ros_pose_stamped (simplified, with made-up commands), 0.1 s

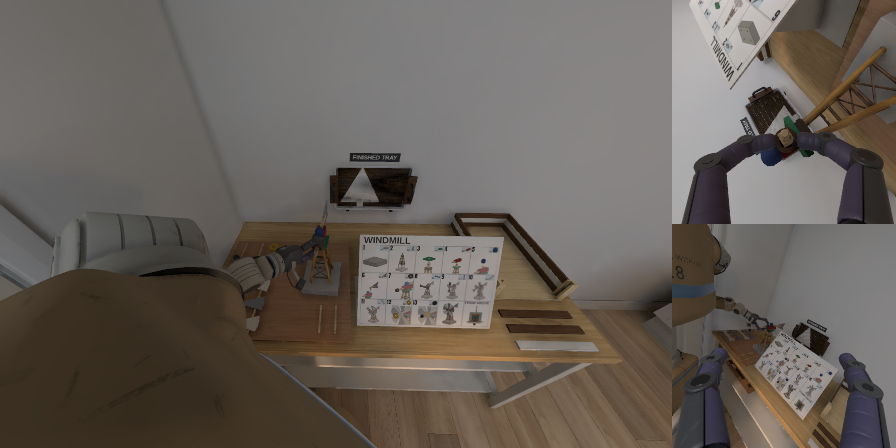R 382 -260 456, 5 100 -7, 95 -3 30, 126, tips 0 -74 146, 0 74 147. L 345 442 230, 95 7 -31, -31 39 -87, 20, tips 0 21 130, 0 -16 131. Base. Head 48 41. Camera 71 62 724, 50 56 -66, 74 -67 0
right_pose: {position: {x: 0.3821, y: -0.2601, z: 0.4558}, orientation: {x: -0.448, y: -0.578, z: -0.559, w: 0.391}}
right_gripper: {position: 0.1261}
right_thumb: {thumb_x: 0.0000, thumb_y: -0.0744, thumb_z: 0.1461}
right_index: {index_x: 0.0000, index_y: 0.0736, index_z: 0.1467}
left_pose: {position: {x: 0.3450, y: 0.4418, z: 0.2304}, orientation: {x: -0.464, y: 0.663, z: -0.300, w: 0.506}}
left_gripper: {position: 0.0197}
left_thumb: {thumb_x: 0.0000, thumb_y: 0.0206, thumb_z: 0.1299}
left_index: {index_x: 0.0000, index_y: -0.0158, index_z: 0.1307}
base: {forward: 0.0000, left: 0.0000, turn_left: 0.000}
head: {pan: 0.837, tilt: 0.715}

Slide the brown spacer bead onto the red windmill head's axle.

right_pose: {position: {x: 0.3821, y: -0.2601, z: 0.4557}, orientation: {x: -0.448, y: -0.578, z: -0.558, w: 0.391}}
left_gripper: {position: 0.0237}
left_thumb: {thumb_x: 0.0000, thumb_y: 0.0236, thumb_z: 0.1298}
left_index: {index_x: 0.0000, index_y: -0.0188, index_z: 0.1307}
base: {forward: 0.0000, left: 0.0000, turn_left: 0.001}
